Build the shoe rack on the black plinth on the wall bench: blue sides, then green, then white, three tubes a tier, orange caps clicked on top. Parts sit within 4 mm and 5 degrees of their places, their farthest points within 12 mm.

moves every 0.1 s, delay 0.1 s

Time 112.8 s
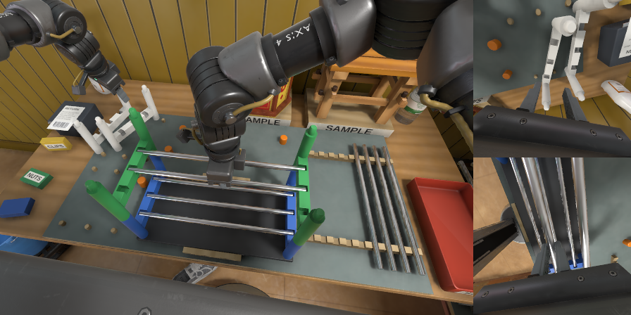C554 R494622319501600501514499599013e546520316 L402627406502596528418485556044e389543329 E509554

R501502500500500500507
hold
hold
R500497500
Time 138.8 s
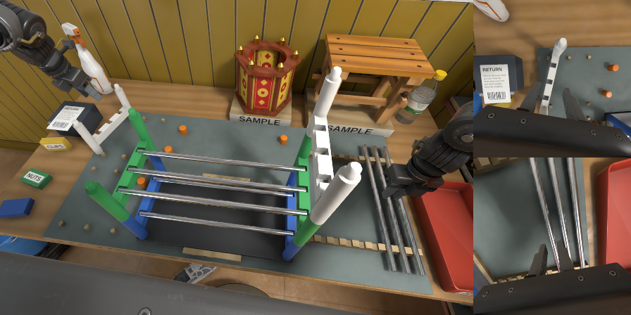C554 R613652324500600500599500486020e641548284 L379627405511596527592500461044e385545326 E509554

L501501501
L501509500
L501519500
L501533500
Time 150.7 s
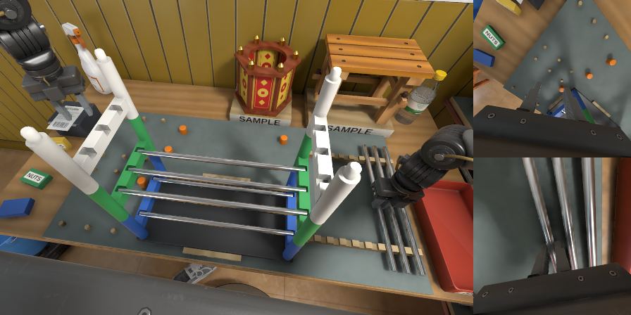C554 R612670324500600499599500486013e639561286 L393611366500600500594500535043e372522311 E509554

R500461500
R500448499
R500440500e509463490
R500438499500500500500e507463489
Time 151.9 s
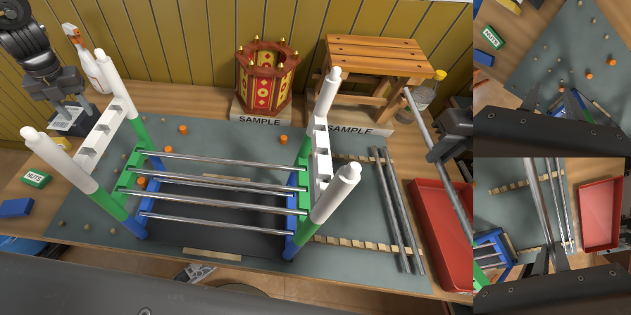C554 R612602324500600500599500486013e642517273 L393611366500600500594500535043e372522311 E509554

R500438500e481453486
R499438500e478456487
R494439500500498500500e473456488
R487440501500495500500e469458491
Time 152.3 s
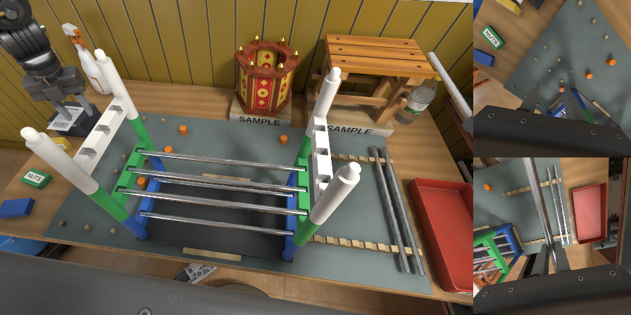C554 R612576324500600500599500486013e634498267 L393611366500600500594500535043e372522311 E509554

R473449502500489499500e467465498
R459460503500484499500e462468502
R447474505499480499500e460471505
R441487505499478500500e465480510
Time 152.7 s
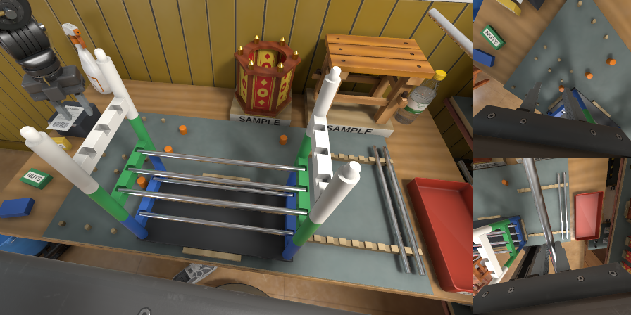C554 R602554325501600500600499501013e620482265 L392611366500600500594500535043e372522311 E509554

R439495505499477500500e469488515
R439499505500476500500e472494519
R439500505500476500500
R439500504500476500500
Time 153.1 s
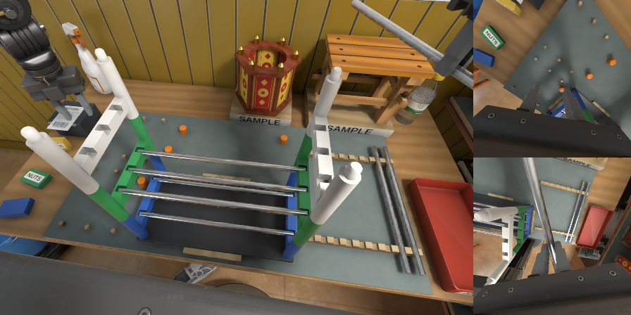C554 R576550327502600499594498534013e606475271 L393611366500600500594500535043e373522311 E509554

R438499504499476500500
R437499505499476500500
R437499505499476501500
R439499505500477501500
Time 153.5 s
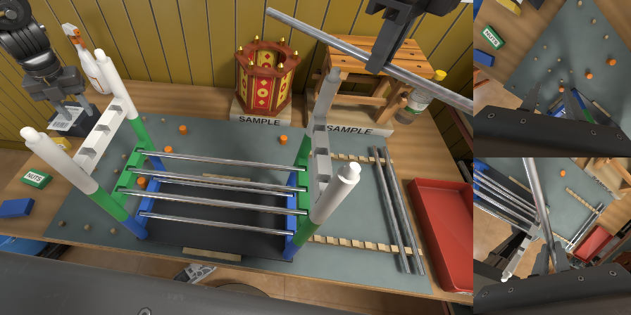C554 R550550329503600499576498565013e589473279 L393611366500600500594500535043e372522311 E509554

R439499505500476500500
R439499504499476500500
R438501504499476500500
R439506504499477500500
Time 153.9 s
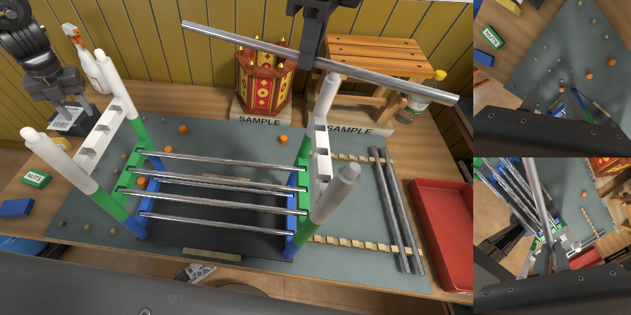C554 R524550331504600499549499587013e567473284 L392611366500600500594500535043e372522311 E509554

R444519504500479500500
R453533504500482500500
R469545503500487500500
R484551502500493501500
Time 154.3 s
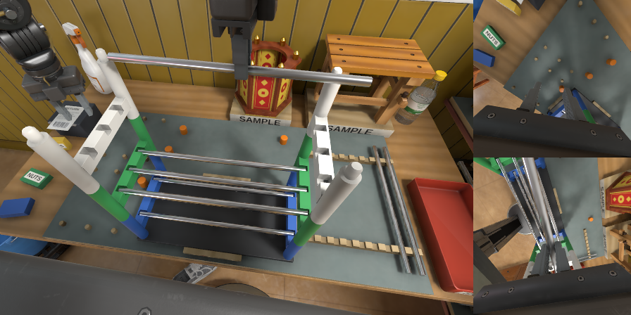C554 R501557333505600499520500598013e547478288 L393611366500600500594500535043e373522311 E509554

R495544501
R500530500e502512512
R501515500
R500504499500500500500
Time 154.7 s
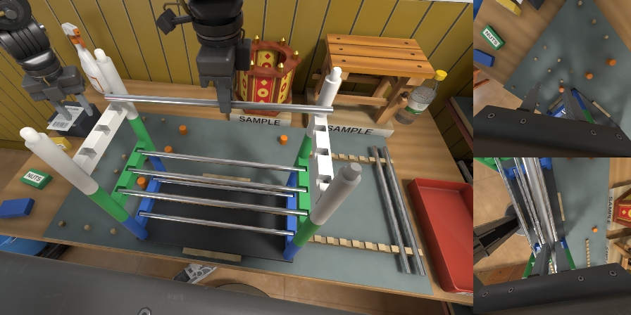C554 R496575333505600499514500599013e544487295 L393611366500600500594500535043e372522311 E509554

R500499499
hold
hold
hold
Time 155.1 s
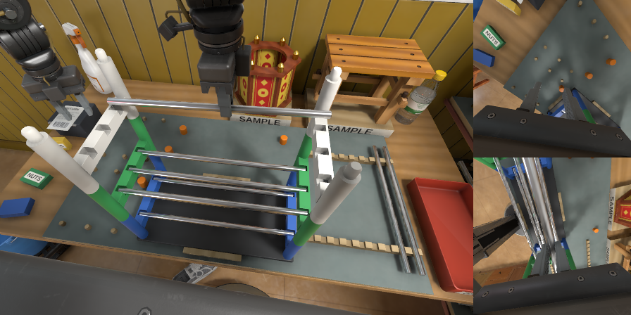C554 R496576333505600499514500599013e544487296 L393611366500600500594500535043e373522311 E509554

R502499500
hold
R501499500
hold
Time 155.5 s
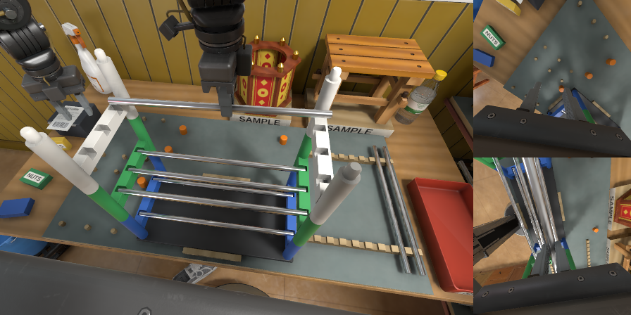C554 R496576333505600499514500599013e544487296 L393611366500600500594500535043e372522311 E509554

hold
L503490499500502500517
L505478498500504500500
L510462497500506500500
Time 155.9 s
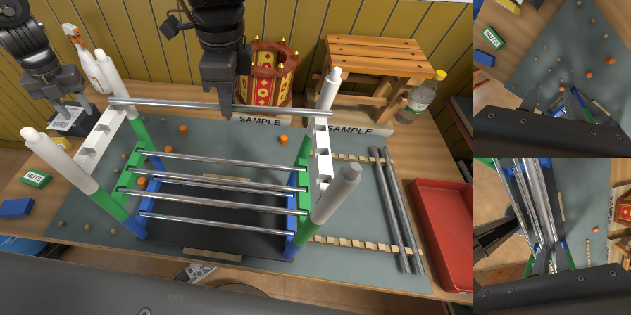C554 R496576333505600499514500599013e544487295 L393608365500600500594500533052e373521311 E509554

L512451495500508500500
L515443494500509500500
L516441494499510500500e517460491
L516441494499510500500e523454490
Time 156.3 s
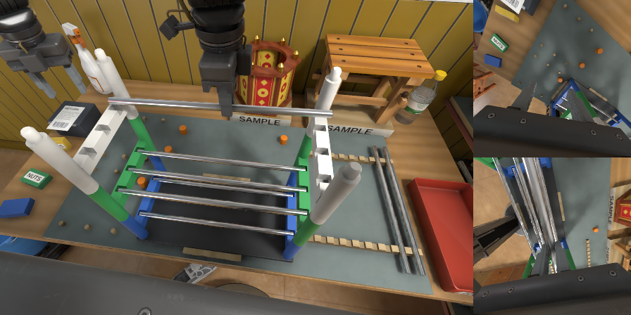C554 R496576333505600499514500599013e544487296 L398587364500600501598500522060e374512308 E509554

L516441495500510500500e526454488
L521443493500510500500e529455486
L528446491500511500500e532458487
L537454488499511500500
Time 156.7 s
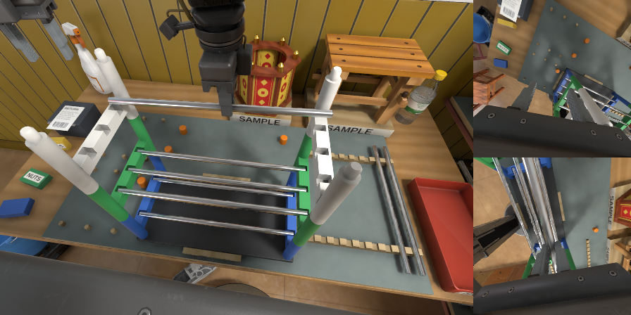C554 R496576333505600499514500599013e544487296 L406563361500600500600500507060e385493302 E509554

L545463486499510500500e530471491
L552474486500510500500e529474491
L553485485500509500500e525482495
L545500487500507500500
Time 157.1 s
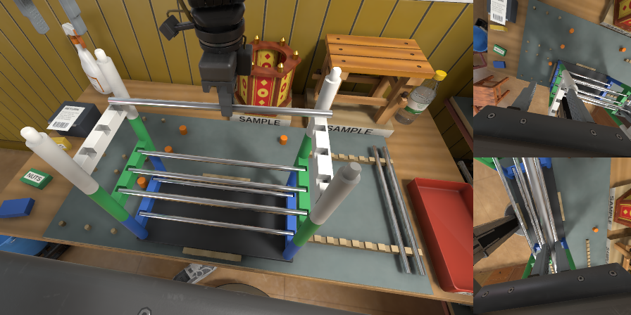C554 R496576333505600499514500599013e544487296 L426549355500600500600500492060e397480298 E509554

L532514491499504500500
L518526495499502499500
L507531499500501499500
L501530500
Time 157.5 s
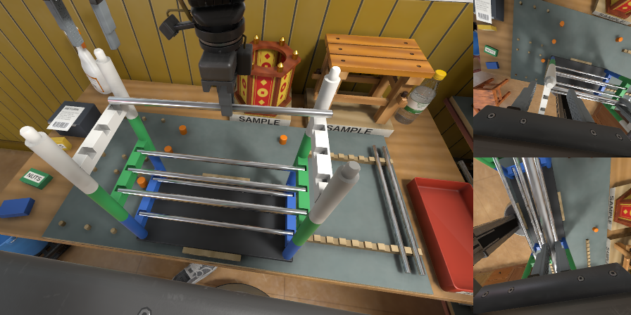C554 R496576333504600499514500599013e544487296 L437556352499600500599501486060e401480301 E509554

L501524500500500499460
L501513499500500499460
L502504499500500500460
L501500500500500500460
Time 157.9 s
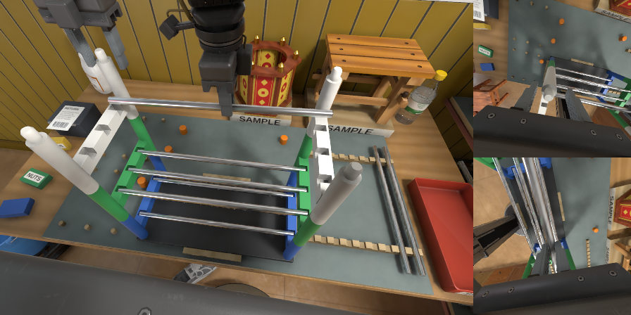C554 R496576333505600499514500599013e544487296 L438564352500600500599500486048e397485304 E509554

L500499500500500500460
hold
hold
hold
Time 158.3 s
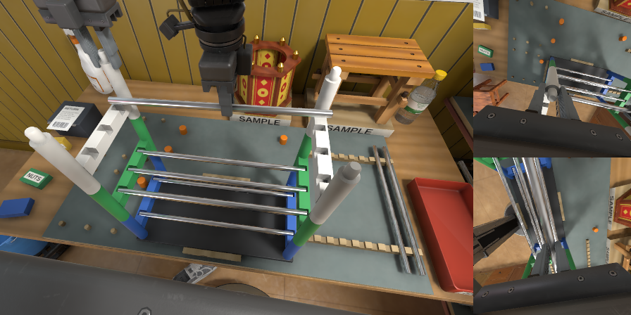C554 R496576333505600499514500599013e544487296 L438564352500600500599500486027e397485304 E509554

hold
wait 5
R500506500 L501499500
R499512500
R499516500
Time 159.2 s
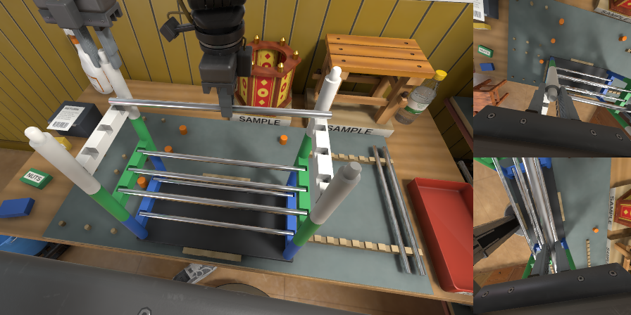C554 R496578333505600499514500599013e544487296 L438564352500600500599500486027e397485304 E509554

R500516500501500500500
R500516499
R500514499
R500512500500500501500
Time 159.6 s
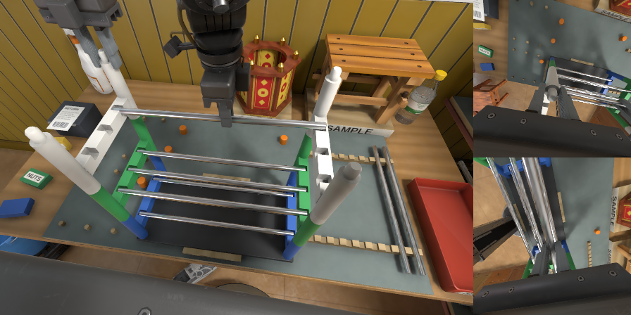C554 R496584333504600500514500599013e544491299 L438564352500600500599500486027e397485304 E509554

R501509500500500502500
R501508500
R501510500500500502500 L500499500
hold
